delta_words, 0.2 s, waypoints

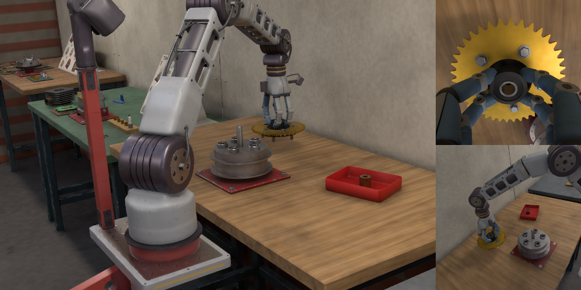R 161 456 1725, 0 100 0, 35 0 -94, 29, tips 19 -22 145, 18 23 146, -18 21 145, -18 -22 146. Camera 1398, -2 29 96, 100 6 0

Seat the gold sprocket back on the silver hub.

R left 21 up 44 near 34 tipaway 0 close 15t499525488i500461479m500465482r500538480
